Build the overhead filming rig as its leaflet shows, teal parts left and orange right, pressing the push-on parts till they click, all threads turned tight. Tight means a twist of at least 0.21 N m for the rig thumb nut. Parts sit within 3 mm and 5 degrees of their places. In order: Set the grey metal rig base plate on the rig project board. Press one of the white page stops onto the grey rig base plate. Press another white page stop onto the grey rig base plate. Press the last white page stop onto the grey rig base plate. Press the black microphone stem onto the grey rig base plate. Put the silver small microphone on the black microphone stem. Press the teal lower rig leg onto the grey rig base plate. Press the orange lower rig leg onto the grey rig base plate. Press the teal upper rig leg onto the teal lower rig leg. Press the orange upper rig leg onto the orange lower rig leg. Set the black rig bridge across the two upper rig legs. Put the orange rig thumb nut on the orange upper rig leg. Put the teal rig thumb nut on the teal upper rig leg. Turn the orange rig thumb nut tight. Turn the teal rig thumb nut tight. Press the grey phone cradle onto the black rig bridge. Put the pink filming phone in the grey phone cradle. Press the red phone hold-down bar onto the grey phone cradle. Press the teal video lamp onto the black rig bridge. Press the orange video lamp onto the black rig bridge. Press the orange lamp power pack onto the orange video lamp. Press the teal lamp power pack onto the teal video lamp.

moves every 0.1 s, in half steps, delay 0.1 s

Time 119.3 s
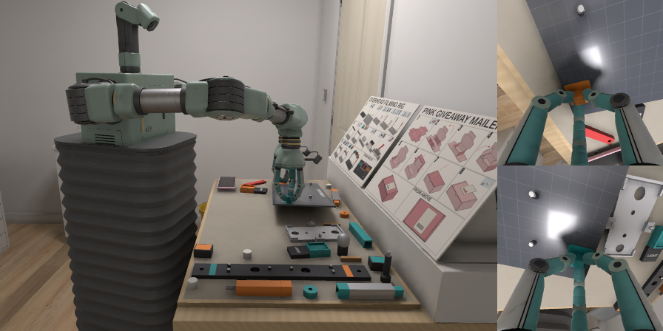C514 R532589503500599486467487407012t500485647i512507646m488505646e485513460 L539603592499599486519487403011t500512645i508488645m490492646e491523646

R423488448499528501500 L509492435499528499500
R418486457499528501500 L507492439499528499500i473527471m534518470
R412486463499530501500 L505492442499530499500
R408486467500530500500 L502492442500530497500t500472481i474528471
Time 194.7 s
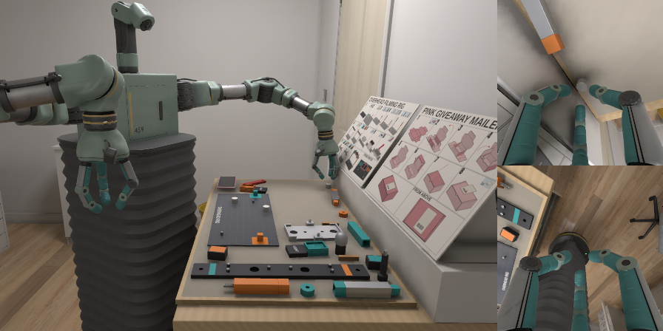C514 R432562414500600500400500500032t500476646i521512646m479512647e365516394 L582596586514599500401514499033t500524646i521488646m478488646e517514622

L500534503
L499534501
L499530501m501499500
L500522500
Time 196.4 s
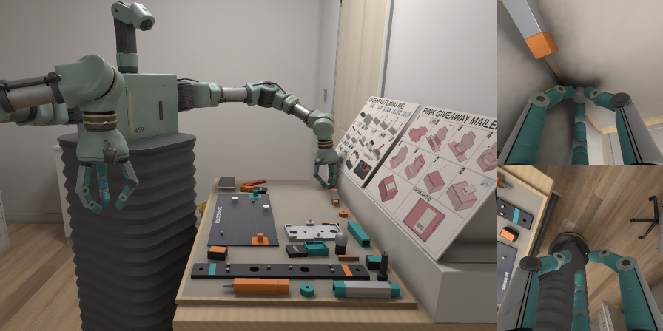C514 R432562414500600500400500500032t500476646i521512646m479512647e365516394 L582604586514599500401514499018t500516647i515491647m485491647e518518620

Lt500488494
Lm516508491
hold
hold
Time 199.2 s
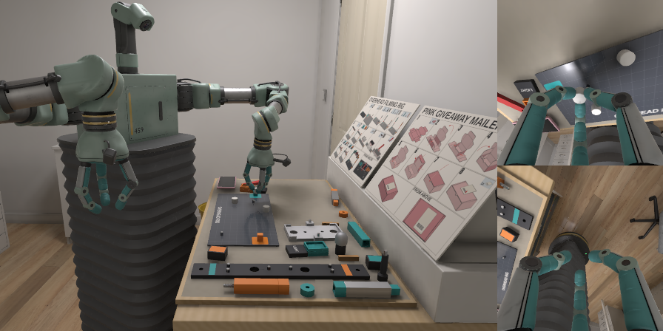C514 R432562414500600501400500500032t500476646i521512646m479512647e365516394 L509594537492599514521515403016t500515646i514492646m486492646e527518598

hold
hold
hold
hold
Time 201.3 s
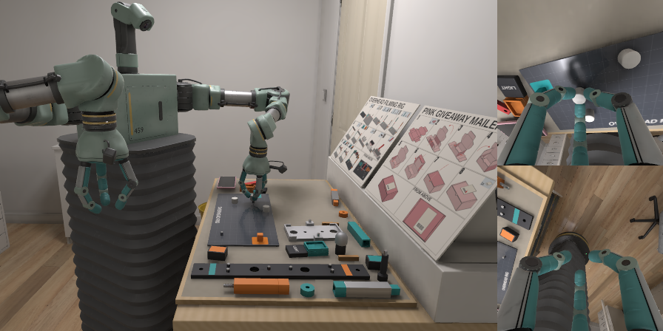C514 R431562414500600501400500500032t500476646i521512646m479512647e365516394 L506600536493599513527514405016t500514646i514492646m486492646e527523595

hold
hold
hold
Lt500491496i486511492m515510491
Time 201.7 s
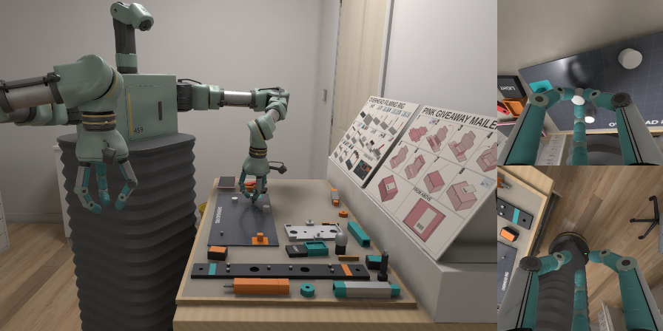C514 R431562414500600501400500500032t500476646i521512646m479512647e365516394 L506601536493599513527514405016t500513645i514490646m486491646e527523595

hold
hold
L500500503
L500492503
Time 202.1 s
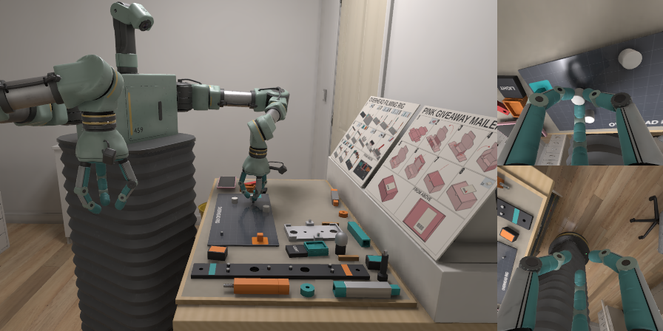C514 R431562414500600501400500500032t500476646i521512646m479512647e365516394 L506601536493599513527514405016t500513645i514490646m485491646e527523595

L501490501500500497500
Lm517510491
L500496500
R497496503499500499500 L499498501
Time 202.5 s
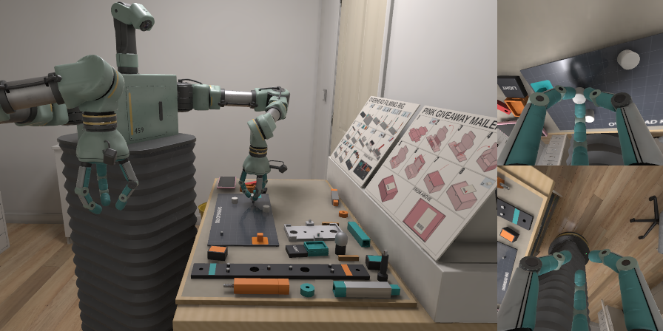C514 R432562414500600501400500500032t500476646i521512646m479512647e365516394 L507600536493599513527514405016t500515646i514492646m486492646e527523594

L499502501t500489494i485508492m515508491
L499506501
R499498501 L499510501
L499512501
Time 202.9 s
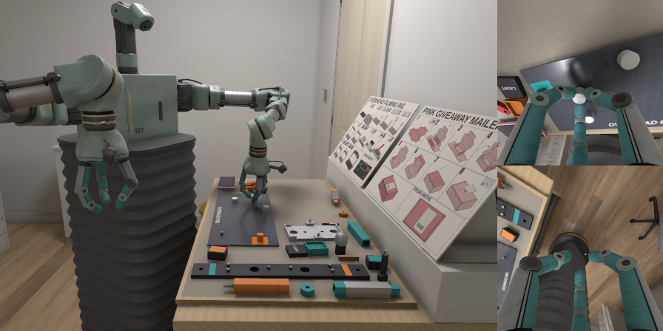C514 R431562414500600500400500500032t500476646i521512646m479512647e365516394 L507600536494599513527514405016t500515646i515492646m486492646e527523594

L500510503
hold
hold
hold
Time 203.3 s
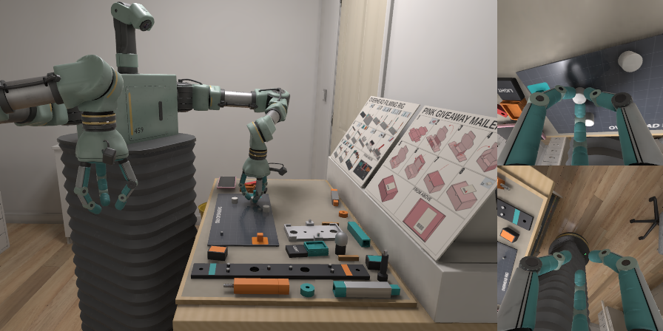C514 R431562413500600500400500500032t500476646i521512646m479512647e365516394 L507602536494599513527514405016t500515646i515492646m486492646e527524594

hold
L500506503t500481489i475513484m524514484
L500512503t500471480i465519470m535520470
L500518503i464520469m536520468
L500522503
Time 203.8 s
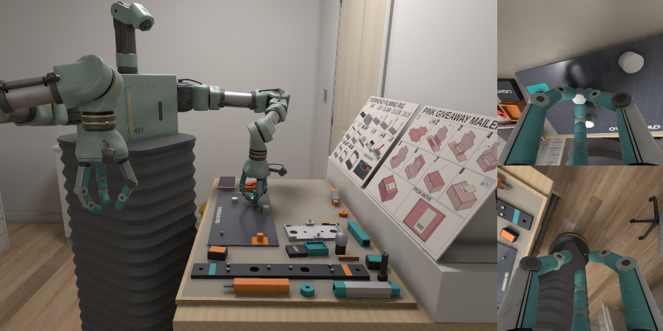C514 R431562413500600500400500500032t500476646i521512646m479512647e365516394 L507603536494599513527514405014t500513645i513492645m486492645e527525594

L499526504
L499532504i465521469
L500536506500500500500
L500542506
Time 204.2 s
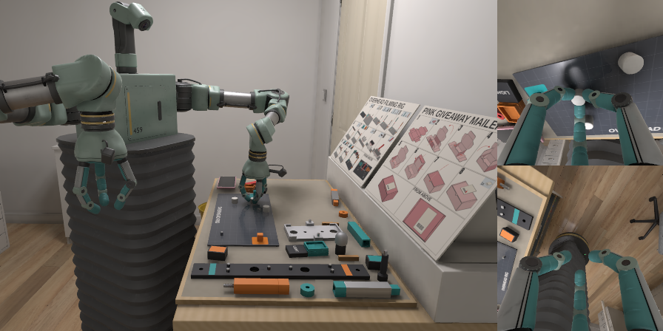C514 R431562413500600500400500500032t500476646i521512646m479512647e365516394 L507604536494599513527514405014t500512644i513491645m486491645e527525594

hold
hold
L500528506e500512497
L500518506i465522472m536522471e500506497
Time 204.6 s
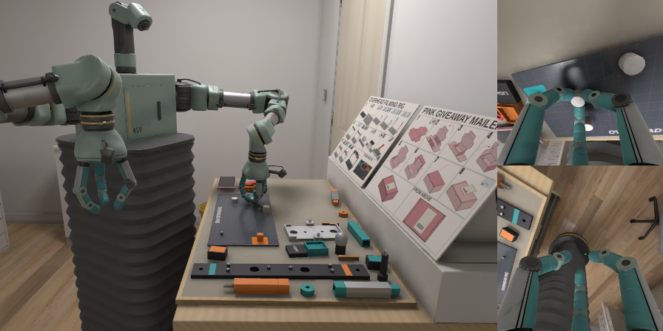C514 R431562414500600500400500500032t500476646i521512646m479512647e365516394 L507604536494599513527514405014t500512643i513490644m486491644e527526593

L500510506
L500502506
L499502507
hold
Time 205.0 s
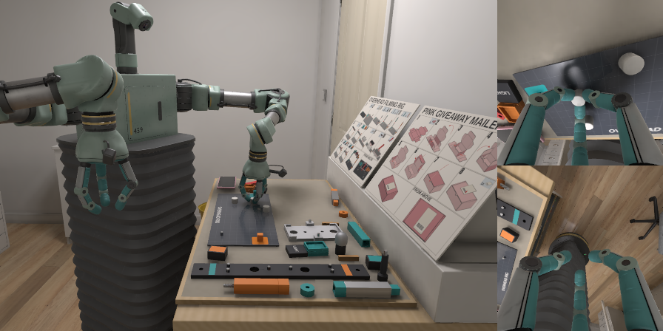C514 R432562413500600500400500500032t500476646i521512646m479512647e366516394 L507603536494599513527514405014t500512643i513490644m485491645e527525593

hold
hold
L499506504i466522470m537521469
hold
L499506504t500486492i481513487m522512487
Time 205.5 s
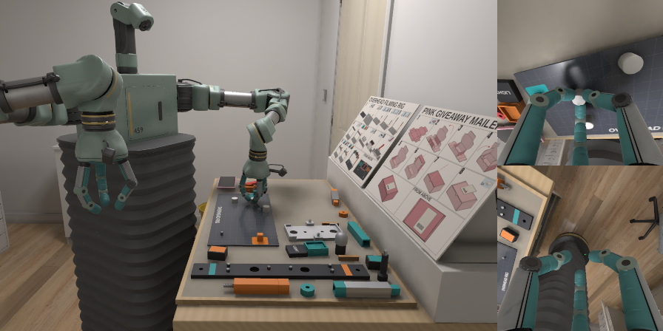C514 R431562413500600500400500500032t500476646i521512646m479512647e365516394 L507603536494599513527514405015t500512643i513490645m485492646e527524594

L499504504t500499500i499500500m501500500
L499502504t500501500i501500500m499500500
L500500503t500502500i502499500m498499500
L500498503t500503500i502499500m498499500
Lt500503500i503499500m498499500
L497492503t500503500
L497484503t500501500
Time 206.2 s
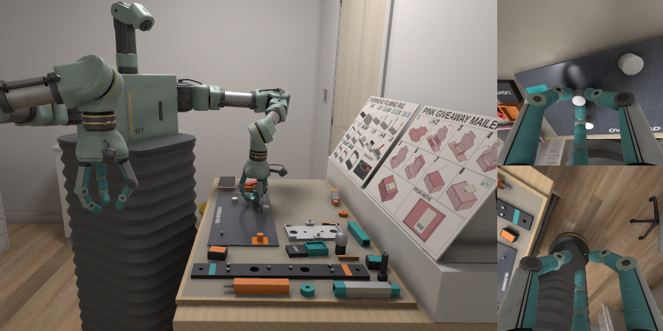C514 R432562413500600500400500500032t500476646i521512646m479512647e365516394 L507603536494599513527514405022t500516644i515488645m481490646e527524594

L500468506499500499500t500502500
L505448515t500504501i502500500m499499500
L513428531497500497500t500505502i503500501
L523414551494500497500t500505502i503500501m498498500
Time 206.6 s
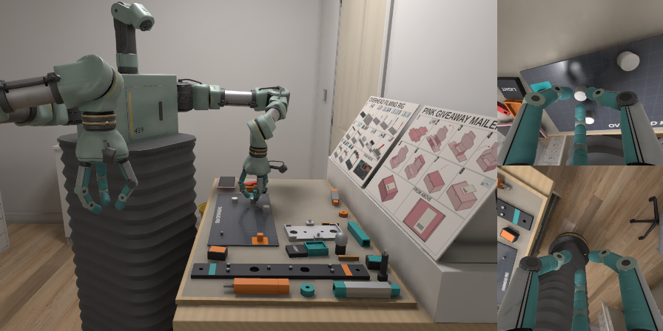C514 R431562413500600500400500500032t500476646i521512646m479512647e365516394 L507599536494599512527513405025t500519644i517488645m481490646e527522595

L531408570493500496500i503500501
L537406583490500496500t500502501m499499501
L539406590490500496500
L541404592490500496500
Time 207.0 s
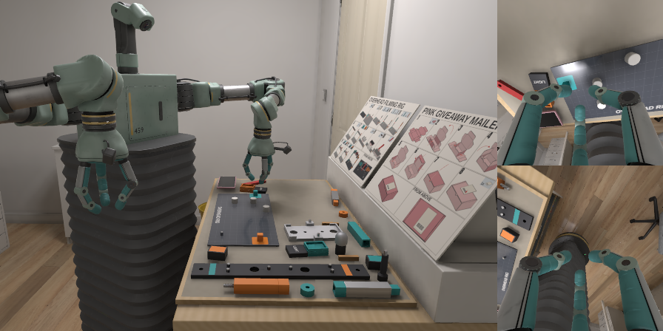C514 R431562414500600500400500500032t500476646i521512646m479512647e365516394 L512585546497600509527509404032t500524646i520488646m479488646e523513610

L540406589491500495500
L539410585491500495500
L533424574493500496500
L524442557
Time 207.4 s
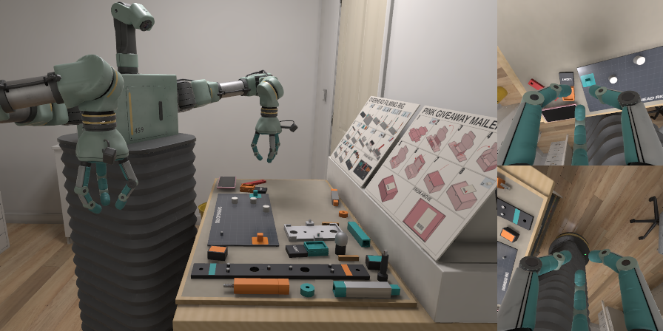C514 R431562414500600500400500500032t500476646i521512646m479512647e365516394 L519570560499600503528503404033t500524647i521488646m479488647e512508629

L514462538
L506478520499502499500
hold
hold
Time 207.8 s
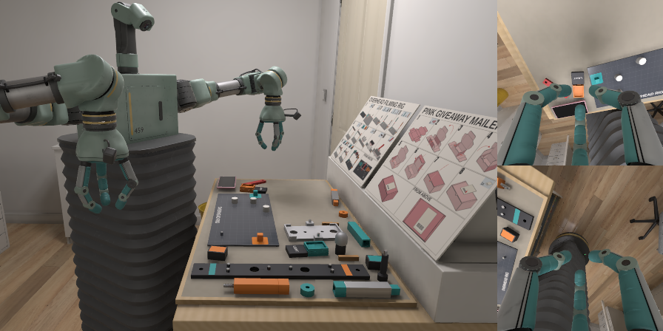C514 R432562414500600500400500500032t500476646i521512646m479512647e365516394 L523562568500600500527500404033t500524647i521488646m479488647e507508636

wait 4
L497498500
hold
hold
L497498500 B500498503
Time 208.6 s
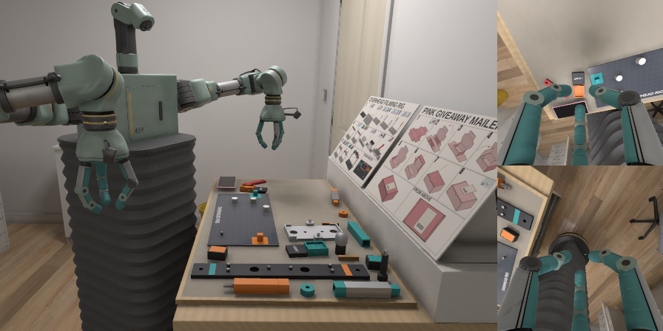C514 R432562414500600500400500500032t500476646i521512646m479512647e365516394 L523562568500600500527500404033t500524647i521488646m479488647e506508636

B501493510
B502486521
B503478532
B505470542
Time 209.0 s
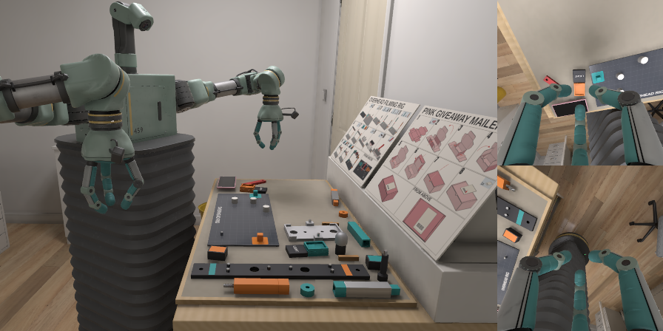C514 R436561412500600500400500495032t500476646i521512646m479512647e368516390 L520562570500600500531500405033t500524647i521488646m479488647e502508637

B506463551
B507458559
B508453566
B509450572
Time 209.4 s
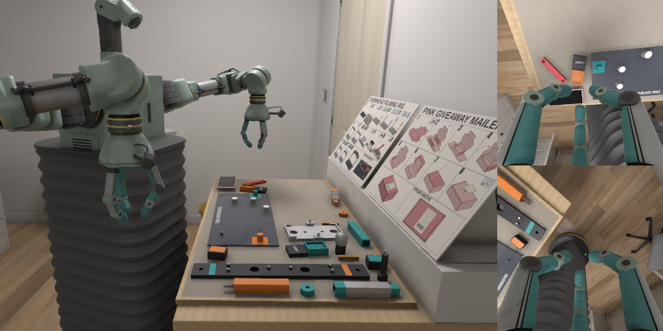C514 R449562403500600500402500480032t500476646i521512646m479512647e385516373 L507562572500600500546500411033t500524647i521488646m479488647e481508636

B510447576
B511446579
B511445580
B510445579
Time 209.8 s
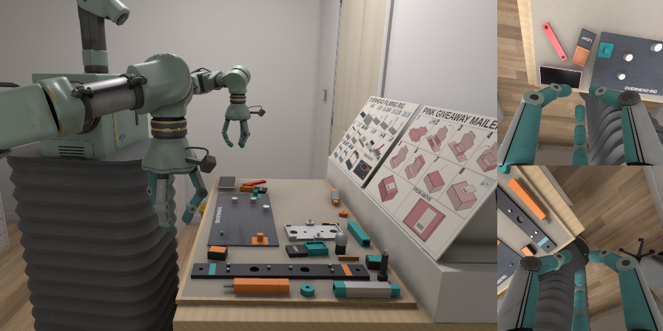C514 R471562395500600500410500457032t500476646i521512646m479512647e415516352 L489562573500600500565500424033t500524647i521488646m479488647e449508630

B510446576
B510449572
B509454567
B507459560
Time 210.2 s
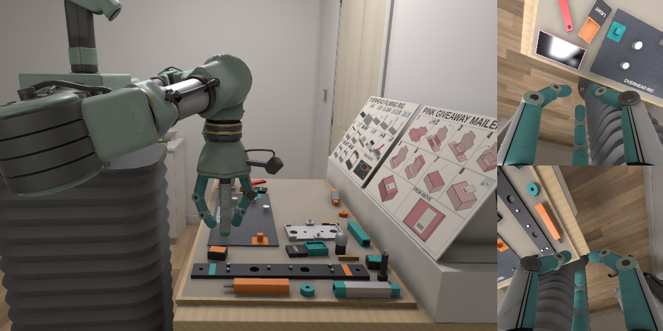C514 R494562392500600500421500438032t500476646i521512646m479512647e450516337 L471562569500600500581500441033t500524647i521488646m479488647e420508616

B506464552
B505470543
B503477533
B502484523
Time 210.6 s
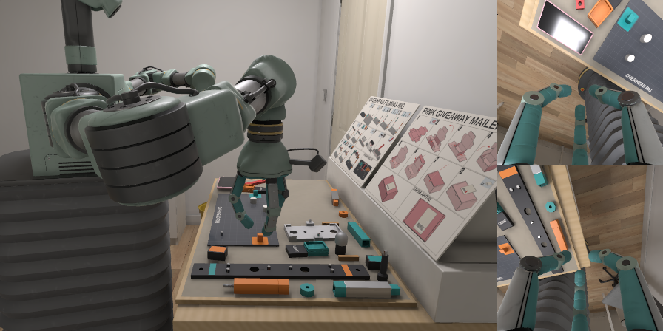C514 R510562393500600500431500427032t500476646i521512646m479512647e476516332 L461562565500600500588500453033t500524647i521488646m479488647e401508602

B501492512
hold
hold
hold
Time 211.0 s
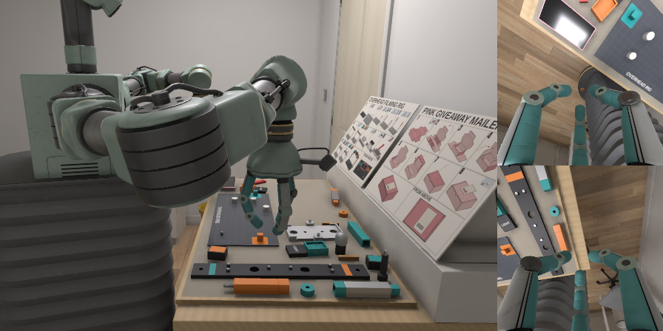C514 R513562394500600500434500425032t500476646i521512646m479512647e483516332 L458562565500600500590500456033t500524647i521488646m479488647e396508598

hold
hold
R501500496m501500500
R510502504500508500500t500502499i497499499m504498498
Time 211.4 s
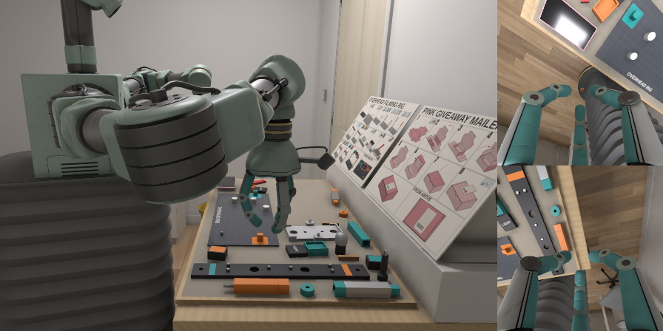C514 R513562395500600500434500425032t500476646i521512646m479512647e483516332 L458562565500600500590500456033t500524647i521488646m479488647e396508598

R525504512500516500500t500508497i489494495m512493494
R548510525500532500500t500502500i496498499m504497499
R572518534500546500500t500508497i489494495m511494495
R592524542500558500500t500496502i506503503m493504503
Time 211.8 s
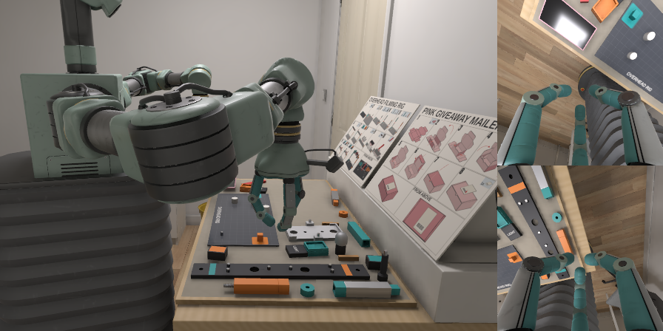C514 R518563397500600500426500433018t500481645i514509644m486508644e486516334 L458562565500600500590500456033t500524647i521488646m479488647e396508598

R604528547500564500500m493504503
R610528549500568497500
R610528549500568497500
R610528549500570497500
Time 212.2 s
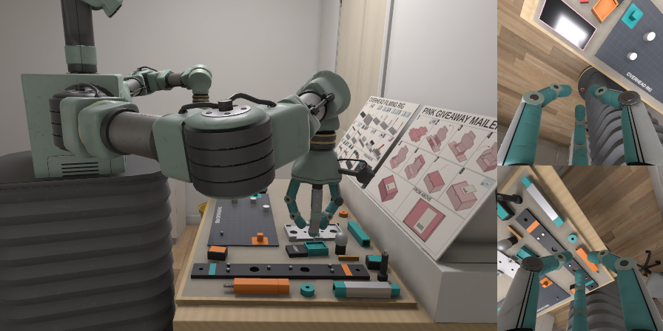C514 R535568404499600500407500464028t500478646i519511646m481511646e496519344 L458562565500600500590500456033t500524647i521488646m479488647e396508598

R610530549499570499500
R610530549499570499500
R610530549499570499500
R610530549500570497500
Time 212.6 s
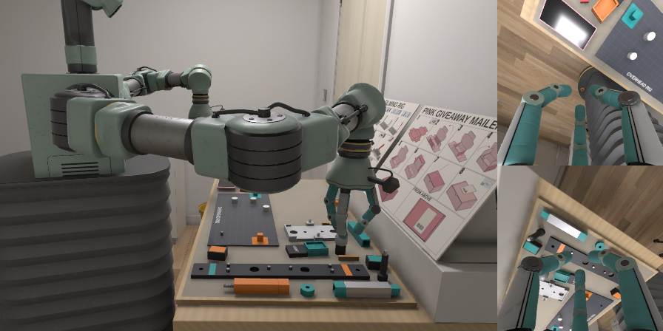C514 R554573412499600500400499503029t500477646i520511646m480511646e506522358 L458562565500600500590500456033t500524647i521488646m479488647e396508598

R607530549500568497500
R594532543500560497500
R575534534500548497500
R550532522501532499500
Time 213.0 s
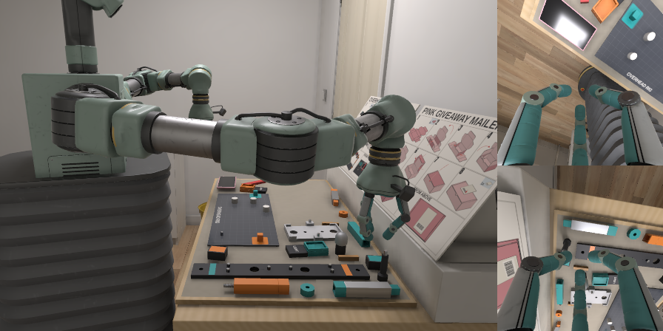C514 R571579420499600500408499539029t500477646i520511646m480511646e514525376 L458562565500600500590500456033t500524647i521488646m479488647e396508598

R527526512501518499500
hold
R501506499500504497500
R499500499
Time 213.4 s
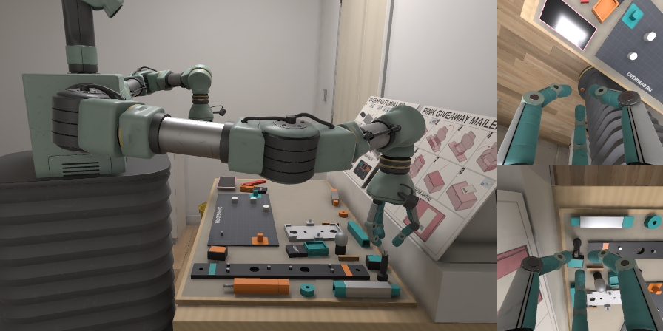C514 R576583423500600500413499549029t500477646i520511646m480511646e516527385 L458562565500600500590500456033t500524647i521488646m479488647e396508598

hold
R499498499500500500500
hold
hold
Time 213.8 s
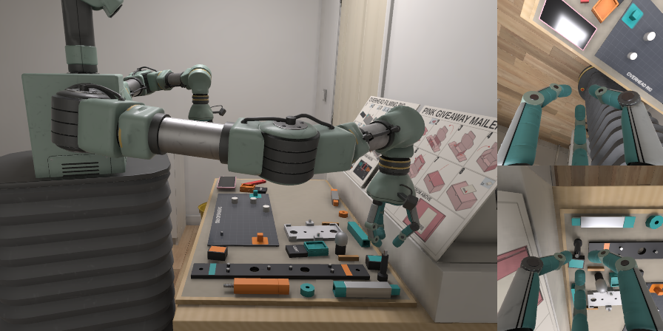C514 R577583423500600500413500550029t500477646i520511646m480511646e516527385 L458562565500600500590500456033t500524647i521488646m479488647e396508598

hold
hold
hold
R496496499
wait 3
R499504499
R501514499
R504528501
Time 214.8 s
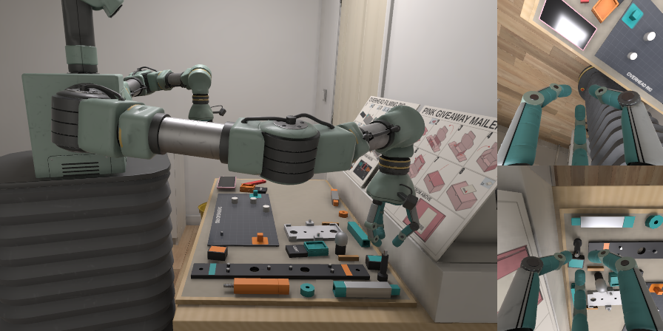C514 R576583423500600500413500550029t500477646i520511646m480511646e516527385 L458562565500600500590500456033t500524647i521488646m479488647e396508598

R506542503
R504550501
R500556500
R499558499
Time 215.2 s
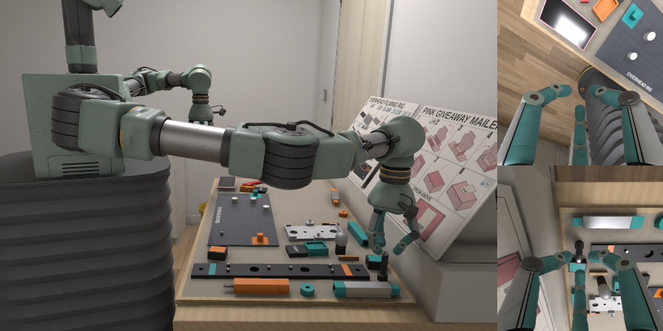C514 R578589423500600500413500550029t500477646i520511646m480511646e516531387 L458562565500600500590500456033t500524647i521488646m479488647e396508598

R496556499
R497546497
R498534496
R499518499
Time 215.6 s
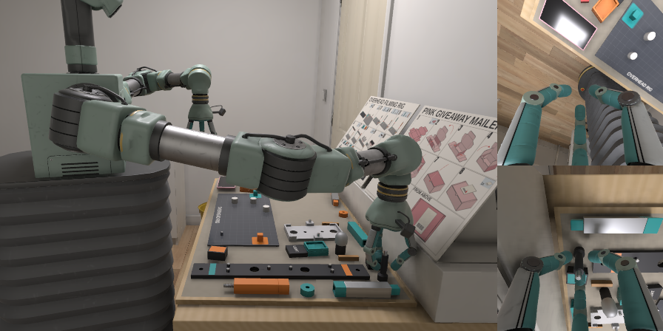C514 R577599423500600500413500550029t500478646i520511646m480511646e516536389 L458562565500600500590500456033t500524647i521488646m479488647e396508598

hold
hold
hold
R497498497501498501500t500503500i497498500m503498500
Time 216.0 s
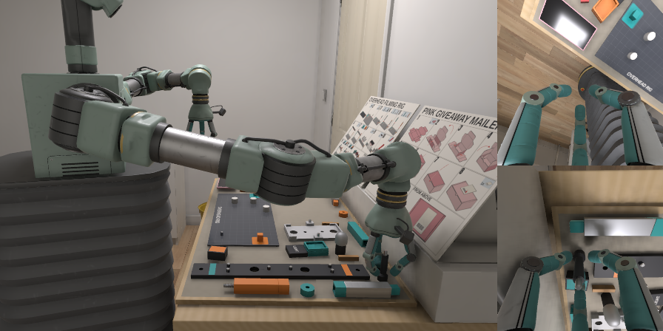C514 R578601423500600500413500550029t500478646i520511646m480511646e515537389 L458562565500600500590500456033t500524647i521488646m479488647e396508598

Rt500504500i496498500m504498500
Rt500504500m504498500
R497498497t500504500i496498500m504498500
Rt500504500i496498500m504498500
